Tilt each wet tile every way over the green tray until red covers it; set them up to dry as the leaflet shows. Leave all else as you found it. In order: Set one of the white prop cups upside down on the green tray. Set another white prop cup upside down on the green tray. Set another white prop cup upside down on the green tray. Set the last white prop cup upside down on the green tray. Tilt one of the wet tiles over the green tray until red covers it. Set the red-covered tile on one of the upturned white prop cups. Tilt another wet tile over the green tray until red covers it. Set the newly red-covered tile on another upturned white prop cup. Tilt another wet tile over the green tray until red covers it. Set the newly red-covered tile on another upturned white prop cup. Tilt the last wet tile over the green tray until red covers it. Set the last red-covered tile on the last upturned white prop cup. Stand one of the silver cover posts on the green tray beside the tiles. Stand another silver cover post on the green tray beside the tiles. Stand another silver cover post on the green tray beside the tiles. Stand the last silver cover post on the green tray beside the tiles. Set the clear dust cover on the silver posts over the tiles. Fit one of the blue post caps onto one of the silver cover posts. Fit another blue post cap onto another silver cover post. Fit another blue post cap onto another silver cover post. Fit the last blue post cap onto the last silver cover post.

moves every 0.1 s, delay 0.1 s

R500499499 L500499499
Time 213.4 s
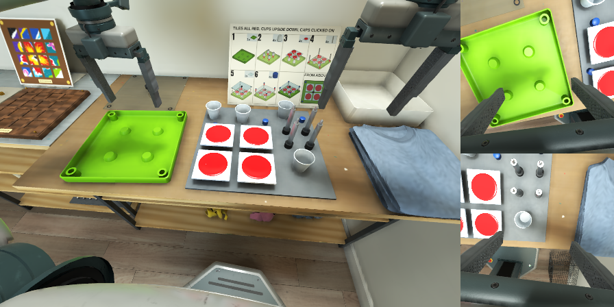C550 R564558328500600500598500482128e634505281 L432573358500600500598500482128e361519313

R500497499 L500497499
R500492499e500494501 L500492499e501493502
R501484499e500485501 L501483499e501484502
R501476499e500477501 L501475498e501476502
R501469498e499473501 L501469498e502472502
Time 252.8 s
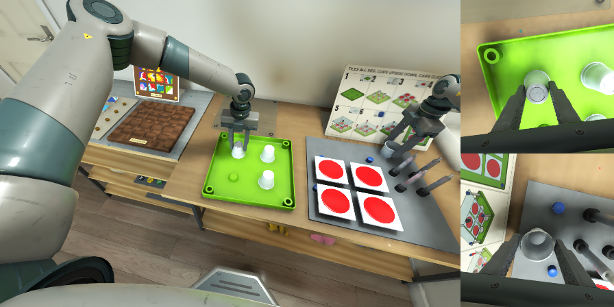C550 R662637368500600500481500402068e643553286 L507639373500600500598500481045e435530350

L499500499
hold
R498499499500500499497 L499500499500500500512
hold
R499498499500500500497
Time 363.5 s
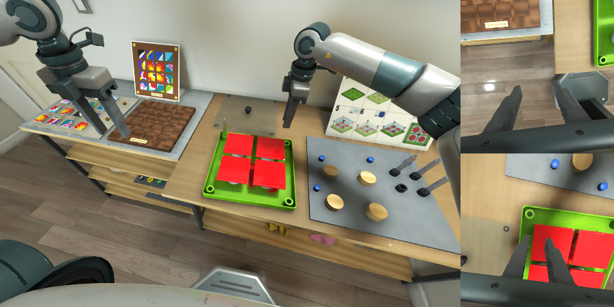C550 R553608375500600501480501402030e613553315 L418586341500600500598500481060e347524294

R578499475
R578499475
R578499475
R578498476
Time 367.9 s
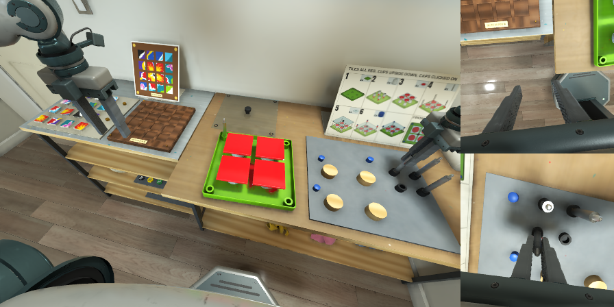C550 R656628345500600500481500402015e657560259 L418586341500600500598500481060e347524295

R497471499
R492460498
R476460497
R453468494
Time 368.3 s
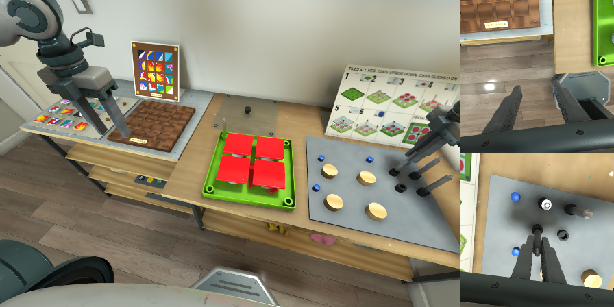C550 R655620345500600500481500402015e657558259 L418586341500600500598500481060e347524295

R433480492e497493509
R422488490
R418493489
R417496489
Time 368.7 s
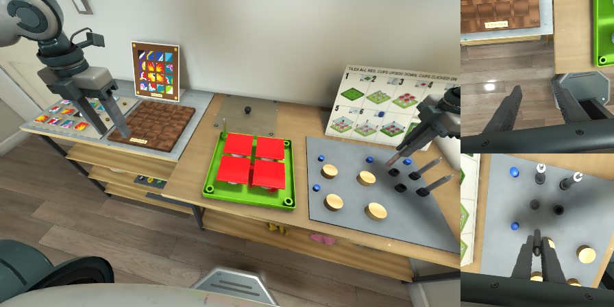C550 R636612343501600501481501402015e657555261 L418586341500600500598500481060e347524295

R416497489
R416497489
R416496489e481500538
R416496490e475498545
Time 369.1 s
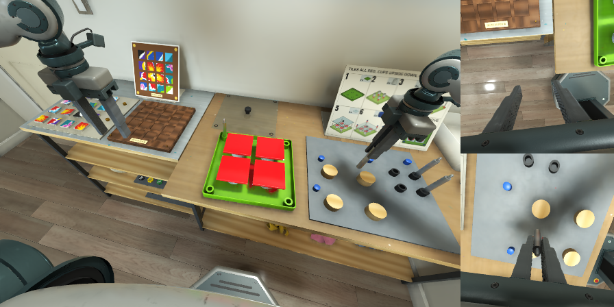C550 R607611340501600501481501402015e653556269 L418586341500600500598500481060e347524295

R417496490 Le500501501
R417496490
R417495489
R417497489
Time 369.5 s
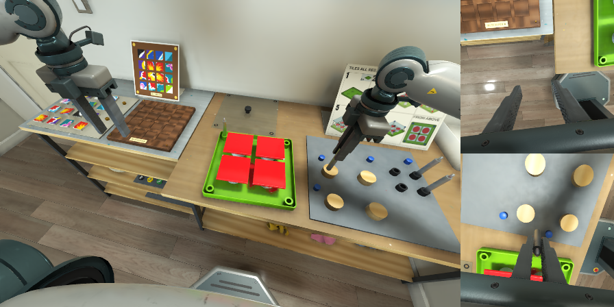C550 R579609337501600500481501402015e644554285 L418586341500600500598500481060e347524294

R418496489
R418496490
R418496490
R418496489
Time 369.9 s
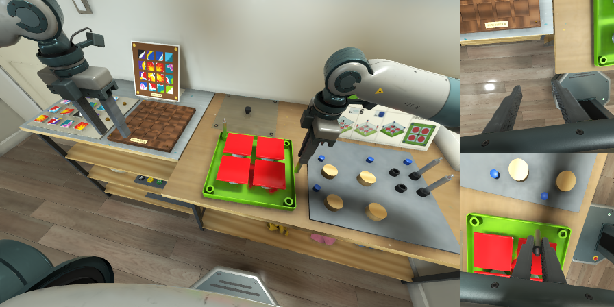C550 R550608334500600500481500402015e628554304 L418586341500600500598500481060e347524295

R418496489
R418495489
R419495489
R419495489
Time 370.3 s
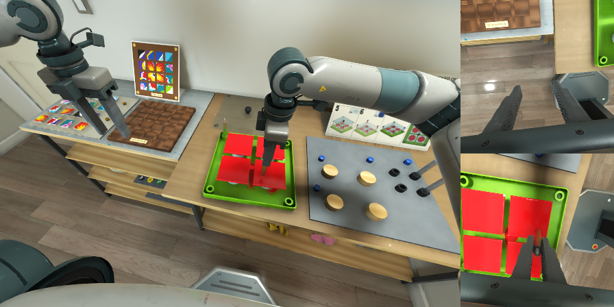C550 R522607332501600500481500402015e604553320 L418586341500600500598500481060e347524294

R420496490
R422497490
R434501491
R452508493
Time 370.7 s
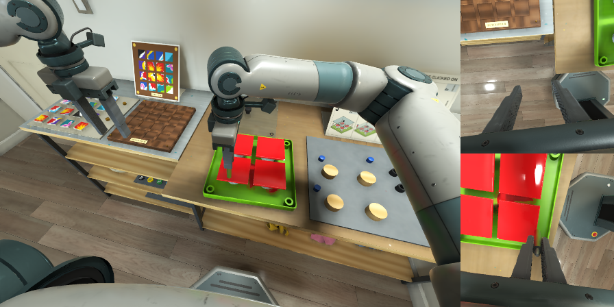C550 R494606329501600500481500402015e577551329 L418586341500600500598500481060e348524294

R472510495
R487508497
hold
R500500499
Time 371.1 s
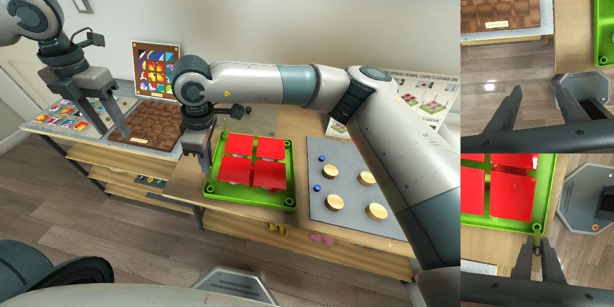C550 R481609327500600500481500402015e565552331 L419586341500600500598500481060e348524295

hold
hold
hold
hold
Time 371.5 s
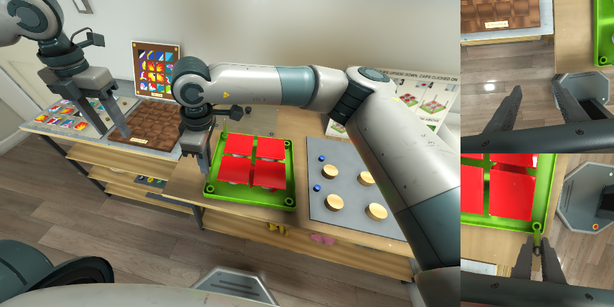C550 R480609327500600500481500402015e564553331 L419586341500600500598500481060e348524295

R502499499
hold
R502499499
hold
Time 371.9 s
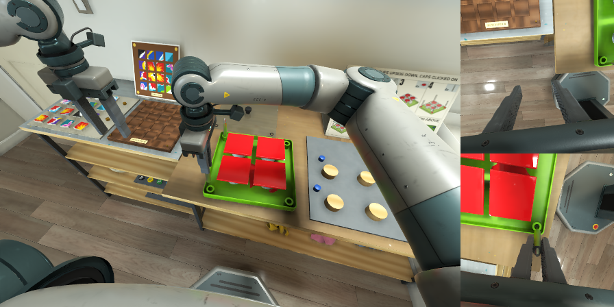C550 R480609327500600500481500402015e565553331 L419586341500600500598500481060e348524295

hold
R501509499
R501519499
R501529499
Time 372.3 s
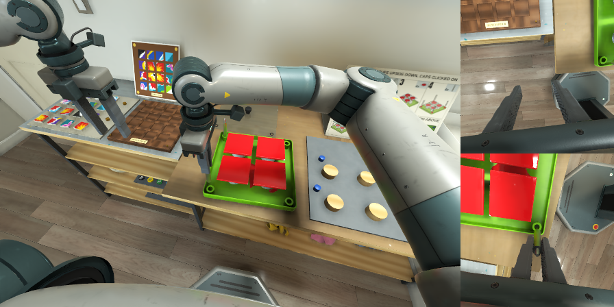C550 R481610327500600500481500402015e565553331 L419586341500600500598500481060e348524295

R501532499
R501526499
R501519498
R501513499
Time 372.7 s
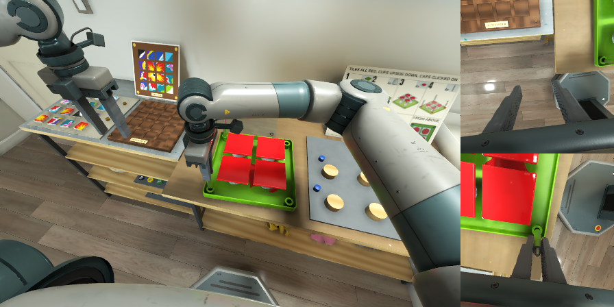C550 R481620327500600500481500402015e565559330 L419586341500600500598500481060e348524295

R501510499
R501507499
hold
hold
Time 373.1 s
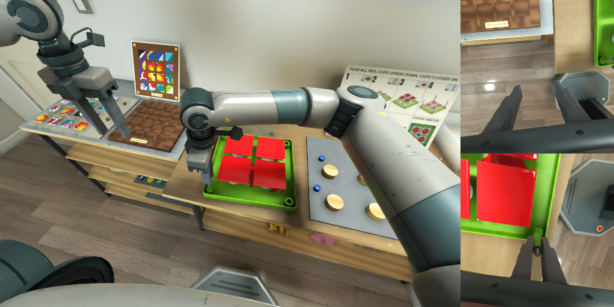C550 R481625328500600500481500402015e566562330 L419586341500600500598500481060e348524295

hold
R501507499
R501513499
R501513499
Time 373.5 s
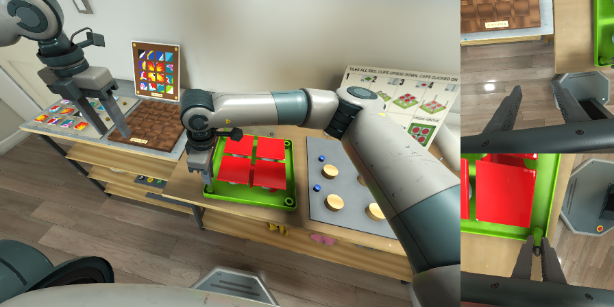C550 R481626328500600500481500402015e566563330 L419586341500600500598500481060e348524295

R501507499500500499515
hold
hold
hold
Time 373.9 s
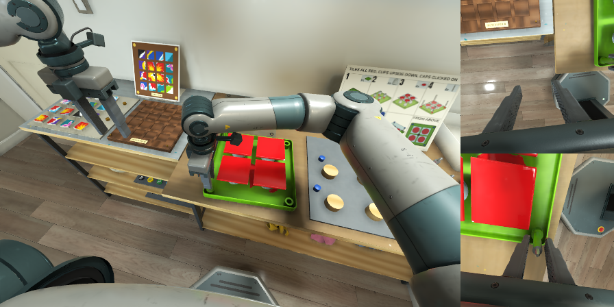C550 R481629328500600500481500402030e565565330 L419586341500600500598500481060e348524295

R501497499
R501486499
R501473499
R502457498
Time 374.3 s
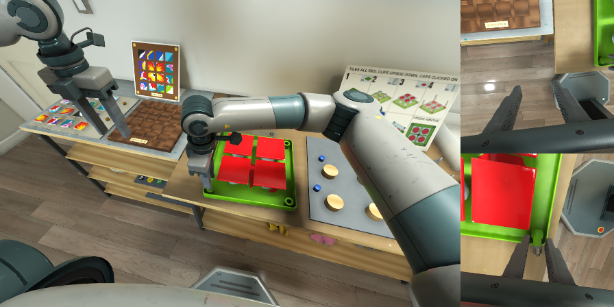C550 R481628328500600500481500402030e565564330 L419586341500600500598500481060e348524295

R507448498
R529454498
R554468498
R574484498
